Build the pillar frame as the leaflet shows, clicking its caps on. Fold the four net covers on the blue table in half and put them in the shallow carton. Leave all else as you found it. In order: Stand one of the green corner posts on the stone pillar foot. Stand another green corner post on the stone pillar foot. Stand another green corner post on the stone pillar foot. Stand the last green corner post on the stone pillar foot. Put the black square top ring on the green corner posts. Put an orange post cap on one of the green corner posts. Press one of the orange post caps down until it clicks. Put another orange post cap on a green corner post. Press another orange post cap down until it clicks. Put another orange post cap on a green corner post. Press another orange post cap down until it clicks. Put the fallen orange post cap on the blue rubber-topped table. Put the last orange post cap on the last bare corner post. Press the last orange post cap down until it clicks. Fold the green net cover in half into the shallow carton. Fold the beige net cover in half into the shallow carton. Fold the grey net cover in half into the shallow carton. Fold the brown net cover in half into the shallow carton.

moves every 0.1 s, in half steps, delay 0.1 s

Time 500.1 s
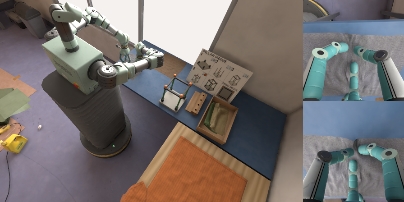C558 R493766503501600500409501460019t500493644i517510644m478512645e522680445 L457766529499600501511499599028t500509646i518490647m467482646e399668536

Rt500501500m508496498
Rt500501500i498499500 Li496502498
Lt500503503i502498503m498498501
Rt500501500 Lt500501503i501499503
Rt500502500
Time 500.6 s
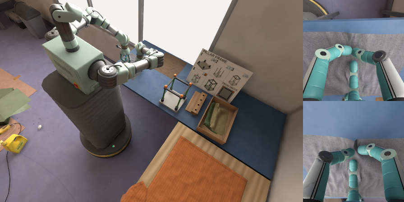C558 R493766503501600500409500460017t500494644i516509644m478512645e522680445 L458766529500600500511500599017t500504644i511494644m472484645e399668536

Rm508496498 Lt500497501i498502501
Lt500496501i497503501m498499501
R501498498500500500500i498499500m509495498 L499498497500500500500
Rt500501499i498499499 Lt500498500i500502500
L501500498t500496498i495504497m506503499
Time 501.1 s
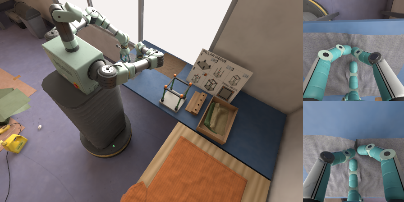C558 R493766503501600500409501460014t500496644i515509644m479512646e522680445 L458765529499600501511499599017t500502647i510493647m470482646e399668536

Rt500502499m508496497 Lt500493495i491507494m511506497
Rt500501500 Lt500493496
hold
Li491507495
Rt500501500i499499500 Lm501501500
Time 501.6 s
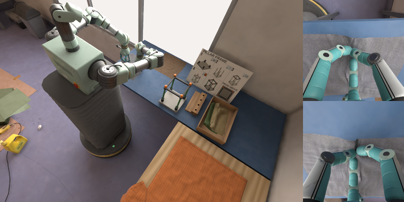C558 R493766503500600500409500460009t500497643i513508643m484510645e522680445 L458766529500600501511500599008t500499646i509493646m480488644e399668536

Rm505497498 Lt500495497i492507495
L499494497t500507500i501502498m496498501
L499490497t500528502i516493500m490494502
Rt500501500i499499500m504497498 L499484497t500534501i524487500m486492502
Ri498499500 L499478497t500532500i523487501m489494502
L498476499m493496501
Rt500502500m502499500 L498476499
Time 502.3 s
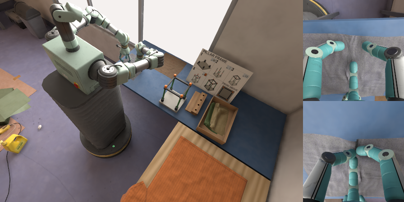C558 R493766503501600499409500460004t500498644i513507644m488507643e522680445 L458764529500600501511499599051t500532647i528484647m468482646e399667536

L499478497
Ri498499499 L499482497
Rt500503499i497498499m502498499
hold
Rm502498499 L499496497
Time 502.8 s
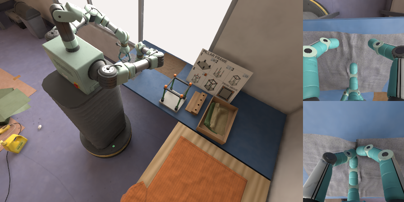C558 R493766503501600500409500460003t500498644i513508644m489507644e522680445 L458760529500600501511499599064t500540647i535480647m465480646e398664536

Rt500503499m503498499
hold
Ri496497498
Rt500504498
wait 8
L499498497
L500506496
L501512494
L502520492498500499500
L502520492
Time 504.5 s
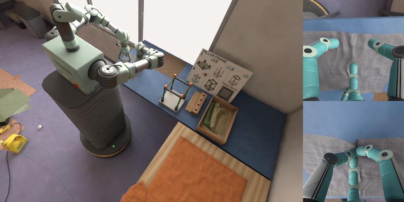C558 R493766503501600500409500460002t500499645i512508644m489507644e522680445 L458761529500600501511499599064t500540647i535480647m465480646e399665536

L501518494
L500514496
L499512497501500498500
L498510499
L498506499
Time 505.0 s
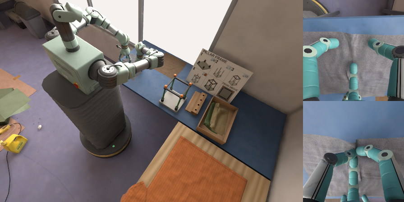C558 R493766503501600500409500460002t500499645i512508644m489507644e522680445 L458765528500600500511500599064t500540647i535480647m465480646e399668536

hold
hold
Lt500496500i497502500m503502500
Lt500495500i496502500m504503500
hold
Lt500495500m504503500
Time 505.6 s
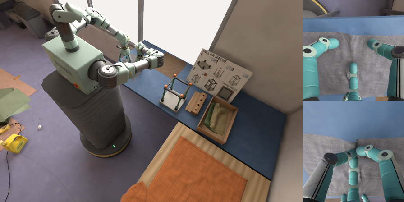C558 R493766503501600500409500460002t500499645i512508644m489507644e522680445 L458766528500600500511500599062t500538647i535480646m467480646e399668536

Lt500495500i500500501m504503500
Lt500495500
Lt500494500m504503500
Lt500494500m504503500
Lt500497500i500501500m504503500
Lt500499499m505502500
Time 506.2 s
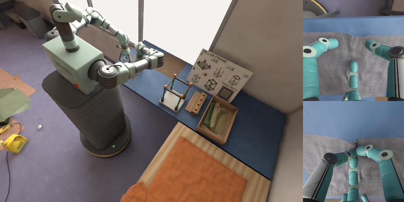C558 R493766503501600500409500460002t500499645i512508644m489507644e522680445 L459765529500600500511500599056t500534647i535478647m471484647e399668536

Lm505502500
Li500501500m505502500
Lm505502500
Lm505502500
Lm506502499
Lt500498500i497501500m504501499
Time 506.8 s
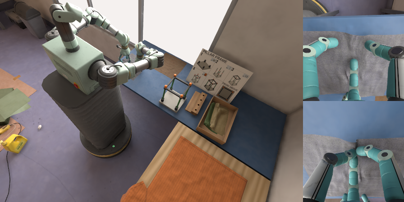C558 R493766503501600500409500460002t500499645i512508644m489507644e522680445 L459766528501600500511500599052t500533646i537480646m476487647e399668536

Lt500495499i492503499m508504497
Lt500493498i490505498m510505496
hold
Lt500495499i491505499
Li492505499m503501499
Lt500497500i492505499m502501500
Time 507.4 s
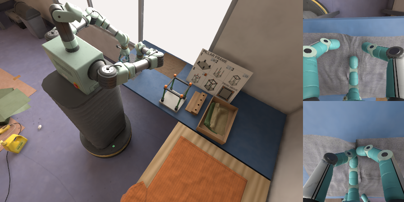C558 R493766503501600500409501460002t500499645i512508644m489507644e522680445 L458766528500600500511500599038t500526645i533481645m486492643e399669536

Li492505499m502501500
Lt500498500i492505499m502501500
Lt500498500i492505499m502501500
Lt500498500i492505499m502501500
Lt500498500i492504499m502501500
Lt500497500i492504499m502501500
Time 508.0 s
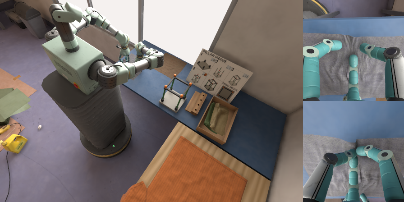C558 R493766503501600500409500460002t500499645i512508644m489507644e522680445 L458766528500600500511500599029t500522645i529483645m489494643e399669536

Li493504499m502501500
Lt500497500i493504499m502501500
Lt500497499i494504499m502502499
Lt500497499m502502499
Lt500497499i496503499m502502499
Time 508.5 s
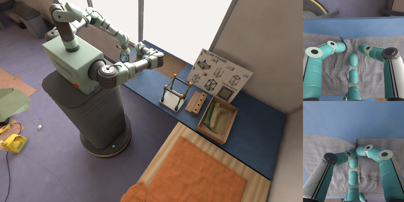C558 R493766503501600499409500460002t500499645i512508644m489507644e522680445 L458766528500600500511500599020t500519645i522487644m492495643e399669536

Lm502501500
Lt500498500
Lt500498500
Li497501500m502501500
Lt500497500i497501500
hold
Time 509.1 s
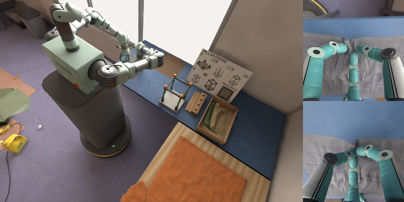C558 R493766503501600500409500460002t500499645i512508644m489507644e522680445 L458766528500600500511500599014t500517644i520489644m494497643e399669536

Li497502499
Lt500497499i497502499m502501500
Lt500496499
Li498501500
Li498501500
Lm502501500
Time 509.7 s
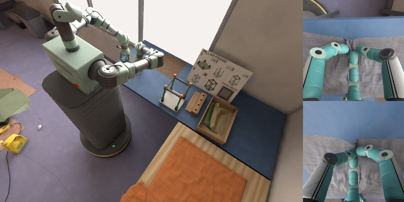C558 R493766503501600499409500460002t500499645i512508644m489507644e522680445 L458766529501600500511500599009t500514644i517490644m497498643e399669536

Lt500497499m502501499
Li498501499
Lm502501499
hold
hold
Li499501500
hold
hold
Lt500497500
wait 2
Lt500497499i498501500m502501499
hold
Lt500496499
Lm502502499
Li498501499
Lm503502499
hold
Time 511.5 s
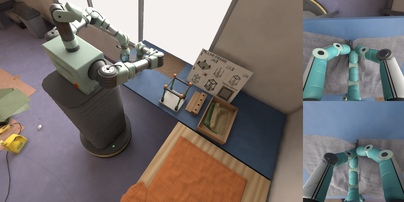C558 R493766503501600500409500460002t500499645i512508644m489507644e522680445 L458766529501600500511499599003t500512645i514492644m499499643e399669536

R499494497 L498498495t500496498
R499490497 L498494495i497501499
R499482497 L498486495
R499476497 L497478496
R499470497 L499470497
R497468496 L499468497
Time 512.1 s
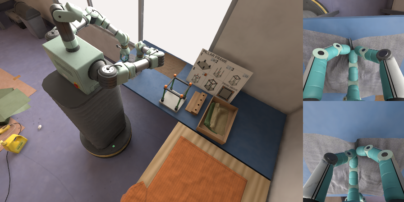C558 R493764503501600500409500460002t500499645i512508644m489507644e523679445 L458764528501600500511500599003t500511645i514492644m499498643e399668536

R498470499 L499468497
R498474499 L498474499
R499482497 L498480499
R499488497 Lt500499502i500500502m498500503
hold
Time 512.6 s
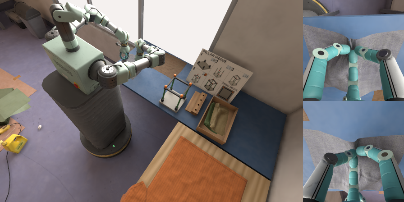C558 R493759503501600500409500460002t500499645i512508644m489507644e524676445 L458759528501600500511500599003t500511645i514492644m499498643e398664536

Lt500497501m500501502
Lt500495500i498502501m502502501
Lt500494500i497502501
Lt500493499i496502500
Lt500492498i495503499
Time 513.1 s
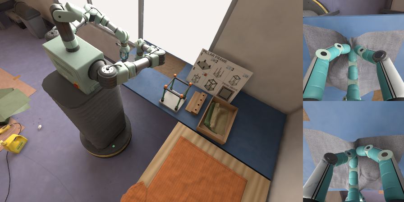C558 R493758503501600499409500460002t500499645i512508644m489507644e524675445 L458759528501600500511500599003t500509648i513492647m498497648e398664536

Lt500491498i494504499
Li494504499
Li493505499
Li492505498
Li492504498
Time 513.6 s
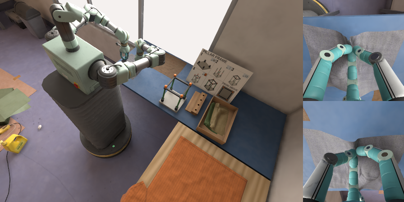C558 R493758503501600500409500460002t500499645i512508644m489507644e524675445 L458759528501600500511500599000t500506649i510495649m498495649e398664536

Li491504498
Li491504498
Lt500493497i493503497m505506497
Lt500489495i489506493m509509494
Lt500487493i486507491m512511491
Lt500487493
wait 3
R499486497503500499500 L499486497503500499500
R497474496504500497500 L497474496504500497500
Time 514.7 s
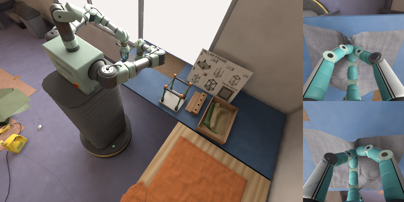C558 R493758503501600500409500460002t500499645i512508644m489507644e524675445 L458759528501600500511500599000t500505649i509497649m497495648e398664536

R498456495507500495500 L497456496507500495500
R497444494510500494500 L497442494511500492500
R497436494511500492500 L497434494511500492500
R494432494514500491500 L498430492514500491500
R495430493512500490500 L497430494513500493500
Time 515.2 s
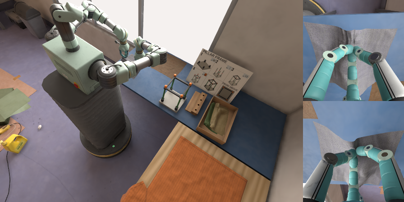C558 R493751503504600505409505460002t500499645i512508644m489507644e526670443 L458751528504600505511495599000t500505649i509497649m497495648e395657537

R497430494514500491500 L497432494512500490500
R497430494511500492500 L497432494511500492500
R497432494511500492500 L497432494512500490500t500499498i495501498m499503498
R497432494511500492500 L497430494513500493500i496501498
R497432494514500491500 L497430494514500491500t500499498
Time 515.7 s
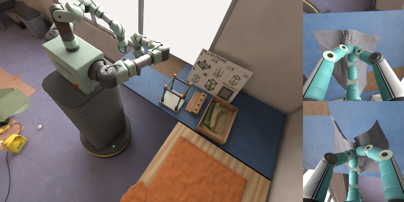C558 R492737502510599513409514460002t500499645i512508644m489507644e528661441 L458737527510599513510485598000t500506649i509497649m497495648e392647537

R497432494514500491500 L497430494513500493500i495502497
R497432494514500491500 L496432491511500492500t500496498i494503497m503504498
R496432495511500492500 L495432493511500492500t500495497i493503496m504504497
R494432494511500492500 L497432494512500490500
R494432494512500490500 L497430494514500491500t500495497m504504497
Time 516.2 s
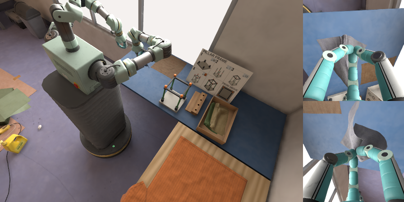C558 R492723502516596522410523462002t500499645i512508644m489507644e530652438 L457724526516596522509476597000t500507648i508497648m495495648e388636536

R497434494512500490500 L497432494513500493500t500494497i492503496m505504497
R497442494511500492500 L498442492510500494500
R498452495509500496500 L498454495507500495500
R497470496 L498472495
L499484497
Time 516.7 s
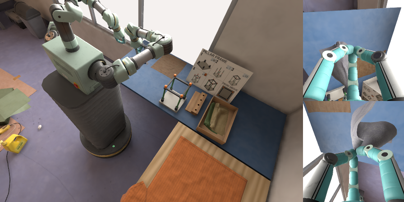C558 R492711501521593530412531464002t500499645i512508644m489507644e529643436 L457711526521593529508468595000t500507647i508497648m496495647e386627533

hold
hold
hold
hold
Lt500495497i493503496
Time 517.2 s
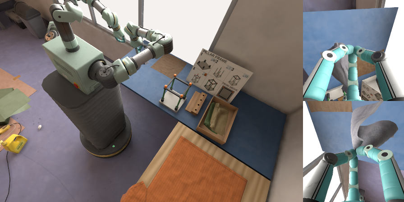C558 R492709501521593530412532465002t500499645i512508644m489507644e529642436 L457709526522593530507468594000t500507647i508497648m496495647e385626533

Lm504505497
hold
hold
Lm504504497
hold
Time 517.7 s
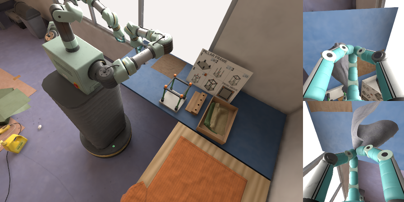C558 R491709501521593530412532465002t500499645i512508644m489507644e529642436 L457709526522593530507468594000t500507647i508497648m496495647e385626533

hold
hold
hold
hold
hold
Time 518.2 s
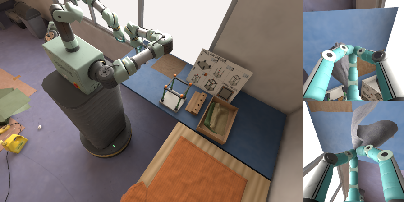C558 R491709501521593530412532465002t500499645i512508644m489507644e529642436 L457709526521593530507468594000t500507647i508497647m495495647e385626533

Li494503496m503504497
hold
Lt500496498i494503497
L500502496499504497500t500506500i503498500m494499500
L501510494495508493500t500527502i522487502m475488503
L504520493490512490500t500537500i536479500m462480501
L505530491485516485500t500537499i533480499m466480500
L507536490482520483500t500522498
L508538489482522483500m491495498
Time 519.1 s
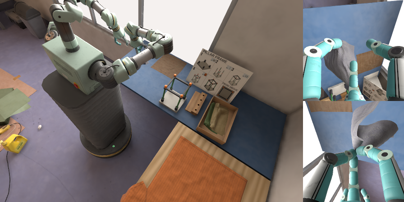C558 R492709501521593530412532465002t500499645i512508644m489507644e529642436 L458712525527593525511472595067t500542648i536481648m464480648e382631535

L508538489480522482500t500502499i503498499
L508536489480522482500i500499500
R499496497 L508538489481522481500
L508538489483522482500
L508538489483522482500i499500500m501500500
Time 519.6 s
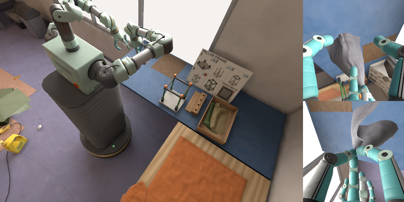C558 R491709501521593530412532465002t500499645i512508644m489507644e529642436 L460721522541591506524483596086t500551646i545475647m456475647e373645540

L508538489480522482500
L510538490480522482500
L510540490480522482500
L511540488480522482500
L511538488480522482500
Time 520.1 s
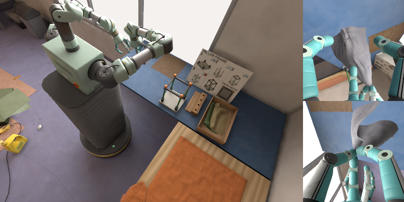C558 R491709501521593530412532465002t500499645i512508644m489507644e529642436 L463729520551585487537493593086t500551646i544475647m456474647e367659541

L510538490483522482500
L510538490483522482500
L508540489483522482500
L509538487482522483500
L508534489483518484500e506566489
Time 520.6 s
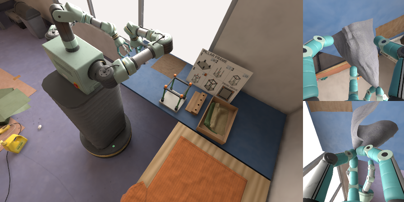C558 R491709501521593530412532465002t500499645i512508644m489507644e529642436 L465737518557575467551500586086t500551646i544475647m456474647e364672540

L507526490487516486500
L506516494
L503506495
hold
L500498496500500500500
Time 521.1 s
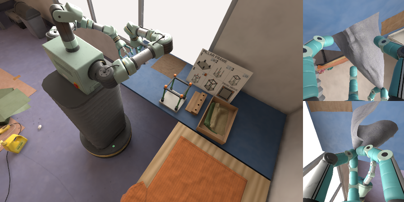C558 R491709501521593530412532465002t500499645i512508644m489507644e529642436 L467742516559567455559502581086t500551646i544475647m456474647e364682539

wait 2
R499498497 L503500495498500499500
L507504490
L513512484497500496500
L518516478497500494500
L522520476495500493500
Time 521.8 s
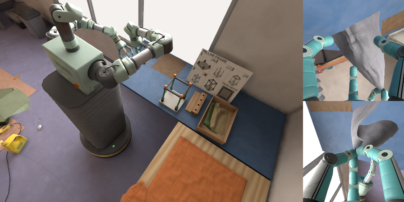C558 R491709501521593530412532465002t500499645i512508644m489507644e529642436 L468743515559566454559503581086t500551646i544475647m456474647e365684538

L524522476495500493500
L524522476495500493500
L522522476495500493500
L518518478495500493500
L516512483
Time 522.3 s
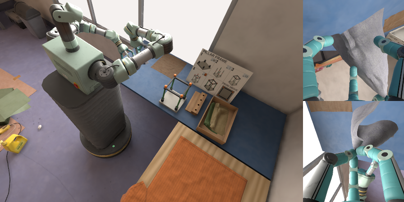C558 R491709501521593530412532465002t500499645i512508644m489507644e529642436 L472748511562561452559503580086t500551646i544475647m456474647e368691536

L508506489
hold
hold
hold
Lt500504500i504498500m496498500
L501496498t500512500i511494500m489494500
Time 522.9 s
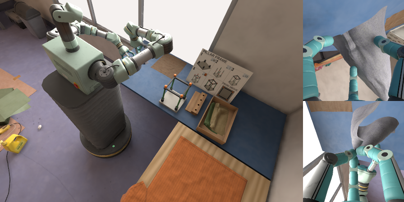C558 R491709501521593530412532465002t500499645i512508644m489507644e529642436 L474750509564559451559503580086t500551646i544475647m456474647e370694535

L504496497t500516500i515491500m485492500
L505494498
L505494498
L504494500
L504494500
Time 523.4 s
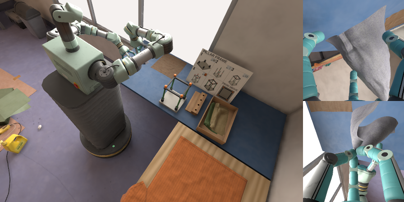C558 R491709501521593530412532465002t500499645i512508644m489507644e529642436 L475750509564559451559503580119t500567646i559466647m442466647e370693535

L505494498
L505494498
L505494498
hold
hold
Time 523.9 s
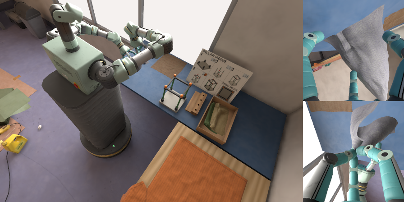C558 R491709501521593530412532465002t500499645i512508644m489507644e529642436 L476749509564559451559503580120t500567646i559466647m441466647e371693535

L501496498
Le506496501
hold
hold
hold
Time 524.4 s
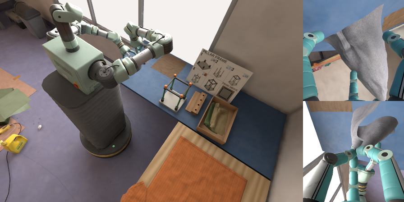C558 R491709501521593530412532465002t500499645i512508644m489507644e529642436 L477749509564559451559503580120t500567646i559466647m441466647e372693536

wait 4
L504500493
L507504490
L512508486
L512510486
L512510486
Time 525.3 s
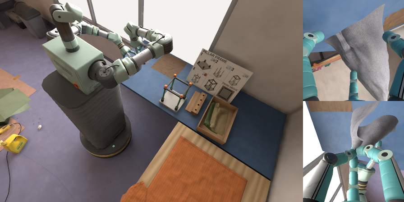C558 R491709501521593530412532465002t500499645i512508644m489507644e529642436 L478750508564559451559503580120t500568646i559466647m441466647e373693535

L511510488
L507506490
hold
hold
hold
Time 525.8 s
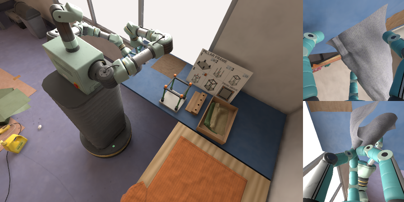C558 R491709501521593530412532465002t500499645i512508644m489507644e529642436 L480752506564559451559503580120t500568646i559466647m441466647e375695535

hold
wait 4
Lt500499500m501500500
Lt500493500i496502500m504502500
Lt500494500
Lt500496500i496502500m504502500
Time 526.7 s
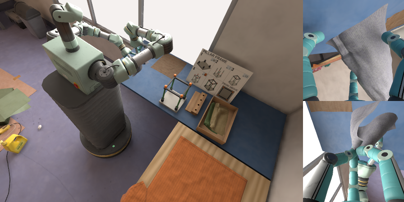C558 R491709501521593530412532465002t500499645i512508644m489507644e529642436 L480752506564559451559503580115t500564646i557467647m443467647e375695535

Li496502500m504502500
Li496502500m504502500
Lt500499500i496502500m504503500
Lt500497500i496503500m504503500
Lt500497500i496503500m504503500
Lt500497500i496503500m505502500
Lt500497500i496502500m505502500
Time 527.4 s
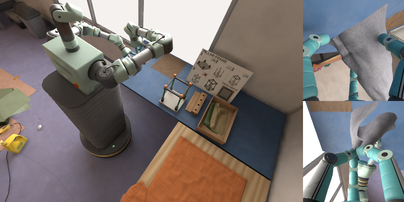C558 R491709501521593530412532465002t500499645i512508644m489507644e529642436 L480752506564559451559503580099t500559646i550472647m451472647e375695535

Lt500497500i496502500m505502500
Lt500496500i496502500m504503500
Lt500496500i496502500m504503500
Lt500496500i496502500m504503500
Lt500496500i496503500m504502500
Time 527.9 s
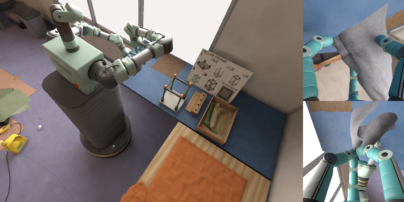C558 R491709501521593530412532465002t500499645i512508644m489507644e529642436 L480752506564559451559503580087t500554646i544474647m457476647e375695535

Lt500495500i496503500m504502500
Lt500495500i496503500m504502500
Lt500495500i496502500m504502500
Lt500495500i495502500m504502500
Lt500495500i495502500m504503500
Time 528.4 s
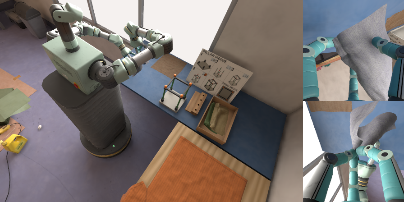C558 R491709501521593530412532465002t500499645i512508644m489507644e529642436 L480752506564559451559503580073t500547646i539478647m463478647e375695535

Lt500495500i496502500m504503500
Lt500495500i496503500m504503500
Lt500495500i496503500m505502500
Lt500496500i495503500m505502500
Lt500495500i495503500m505502500
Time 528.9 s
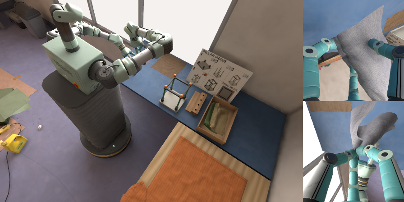C558 R491709501521593530412532465002t500499645i512508644m489507644e529642436 L480752506564559451559503580059t500539646i532482647m469482647e375695535

Lt500496500i495503500m504503500
Lt500496500i495503500m504503500
Lt500496500i495503500m504503500
Lt500496500i495503500m504502500
Lt500496500i495503500m504502500
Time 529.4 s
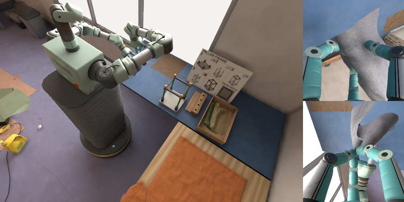C558 R491709501521593530412532465002t500499645i512508644m489507644e529642436 L480752506564559451559503580044t500533646i525486647m475486647e375695535

Lt500496500i495503500m504502500
Lt500496500i495503500m504502500
Lt500496500i495503500m504503500
Lt500496500i495503500m504503500
Lt500496500i495503500m504503500
